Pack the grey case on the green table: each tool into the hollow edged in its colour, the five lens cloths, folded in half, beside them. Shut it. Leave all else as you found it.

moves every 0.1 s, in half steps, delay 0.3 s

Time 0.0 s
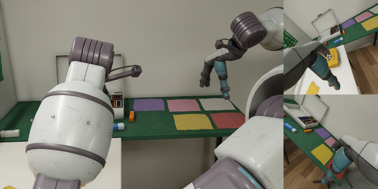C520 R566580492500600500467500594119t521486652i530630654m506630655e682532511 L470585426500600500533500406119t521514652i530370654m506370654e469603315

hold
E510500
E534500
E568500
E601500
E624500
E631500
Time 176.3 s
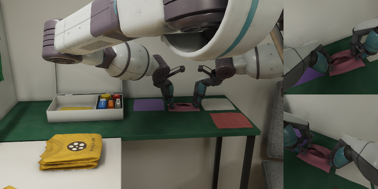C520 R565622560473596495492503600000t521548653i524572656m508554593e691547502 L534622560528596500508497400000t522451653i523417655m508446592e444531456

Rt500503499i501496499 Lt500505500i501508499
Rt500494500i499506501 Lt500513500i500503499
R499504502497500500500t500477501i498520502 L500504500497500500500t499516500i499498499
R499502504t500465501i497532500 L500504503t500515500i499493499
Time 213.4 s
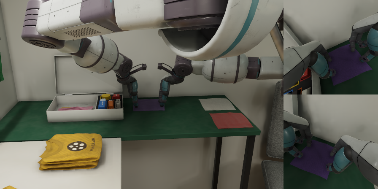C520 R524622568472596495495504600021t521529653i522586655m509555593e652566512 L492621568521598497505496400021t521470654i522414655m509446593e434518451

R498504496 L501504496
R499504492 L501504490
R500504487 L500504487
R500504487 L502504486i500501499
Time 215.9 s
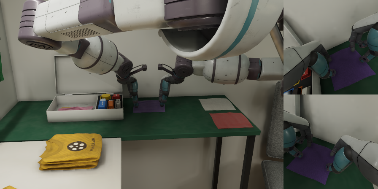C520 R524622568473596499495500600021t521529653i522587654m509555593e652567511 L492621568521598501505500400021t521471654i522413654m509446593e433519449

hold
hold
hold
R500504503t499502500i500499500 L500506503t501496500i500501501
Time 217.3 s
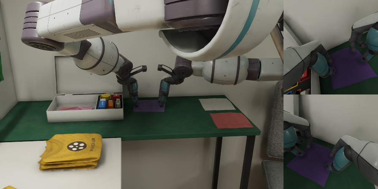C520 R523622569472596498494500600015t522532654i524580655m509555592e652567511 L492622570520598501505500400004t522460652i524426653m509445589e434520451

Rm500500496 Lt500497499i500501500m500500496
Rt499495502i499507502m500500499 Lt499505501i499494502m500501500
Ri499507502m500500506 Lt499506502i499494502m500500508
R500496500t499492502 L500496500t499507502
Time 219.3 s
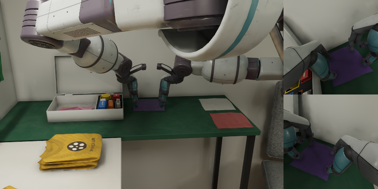C520 R523621568473596499497500600034t521520653i521595655m509554592e652567512 L492620569521598500503499400034t521479653i522405655m509446593e434518451

R500500494498504499500 L500498500500502500500
R500504497 L498504499500502500500
R498508499 L498508499
R500508500 L500510500
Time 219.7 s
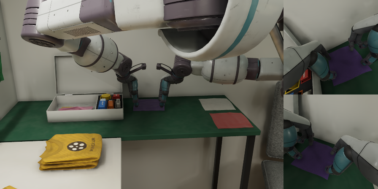C520 R523621567473596498499501600034t521520653i521595655m509554592e651567511 L492620569521598499501498400034t521479653i522405655m509446593e434518451

R500510500 L500510500
R502508501 L500506500
hold
hold
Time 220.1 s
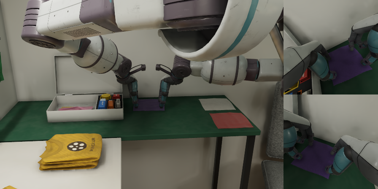C520 R523622567473596499499501600034t521520653i522595655m509554592e651568511 L492621569521598498501498400034t521479653i522405655m509446593e434518451

Ri500501500
Rt501504500i500499500 Lt500497500i500501500
R500504500t500507500i500495500 Lt500493500i500504500
Rt501510500i501492500 Lt500490500i501508500
Rt500505500i501489500 Lt500495500i501511500
Rt500504500i501493500 Lt500496500i501507500
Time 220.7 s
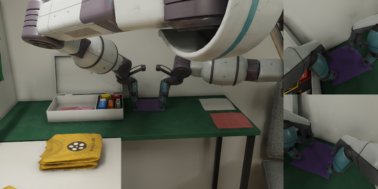C520 R523622567473596499499501600030t521523653i522595655m509554592e651568511 L492622569521598499501498400031t521477653i522405655m509446593e434519451

Rt500504500i501493500 L500504497t500497500i501506500
Rt500501500i500497500 Li501505500
Rt500503499i501492499m500500499 Lt500499499i500504499
Rt500507499i501488498m500500496 Lt500495499i501509498m500500497
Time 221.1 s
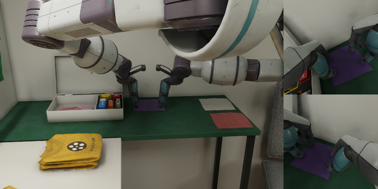C520 R523622567473596499499501600022t522529654i522589655m509554592e651568511 L492621569521598499501499400022t522471653i522411655m509446593e434519451

Rt500508498i501488497 Lt500493499i501511498m500501496
Ri501492498m500500496 Lt500493499m500501496
Rt499497501i499505501m500500503 Lm500500496
Rm500500503 Li500503500m500500496
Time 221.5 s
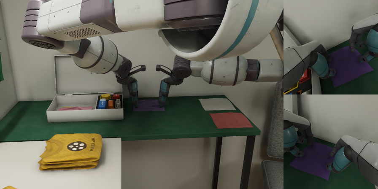C520 R523622567473596499499501600012t522535653i523581654m509554590e651568511 L492622569521598499501498400015t522467653i523416654m509446591e434519451

Rt499493502 Li500501500m500500496
Rt500495501i500504501m500501502 Lt500501501i500499501m500500496
Lt500502501m500499497
Rt500496500i499503500 Lm500499500
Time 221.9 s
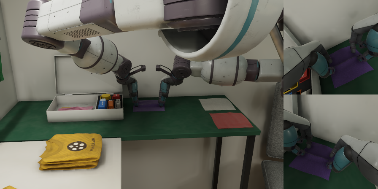C520 R523622567473596499499501600013t521534653i523581654m509554591e651568511 L492622569521598498501498400006t522461652i524424654m509446585e434519451

Ri499503500 Lm500500503
Rt500498500 Lm500500504
Lm500500504
Lm500500504
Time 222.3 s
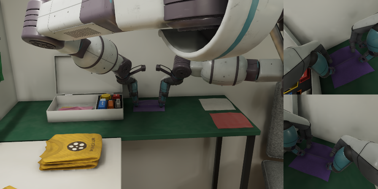C520 R523622567473596499499501600017t521531653i523583655m509555593e651568511 L492622569521598498501498400008t522463653i524423654m509445583e434519451

Rt500504500i500498500m500500499 Li500498500
R502498501t501508499i501494499m500499496 L500496500t500501500m500500502
R502492501t501509498i501493499 L500490500i499498501m500500502
R500490500t500499500i500502500m500500502 L500488503
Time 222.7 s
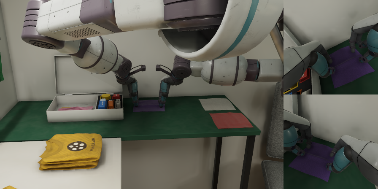C520 R523622567473596499499501600018t521531653i523583654m509555593e651568511 L492622569521598498501498400008t522463653i524423654m509446589e434519451

Ri499505501m500500503 Lt500504500i499495500m499500503
L500500500
hold
Rt500499500i500501500
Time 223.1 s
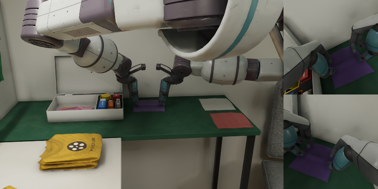C520 R523621567473596499499501600013t522535653i523581654m509554592e651568511 L492620569521598498501498400011t522464653i523420655m509446591e434518451

Rt500496500i499504500 L501500498t500504500i500496500
R499500502499498502500t500492500i499508500 L501500496498500499500t500508500i499493500
R499500502497498500500 L501500496497500500500i499493500
L500500494497498500500
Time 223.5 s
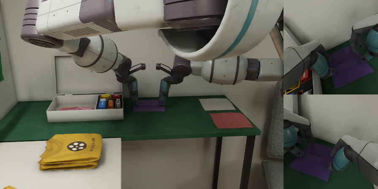C520 R523621567473596498499501600016t521532653i523584655m509554592e651568511 L492620569521598498501498400016t522468653i523416654m508446593e434518451

R500500500497500500500 L501500496
R502500501 L500502494497500500500
R502502501 L501504496
R500506500 L501506498
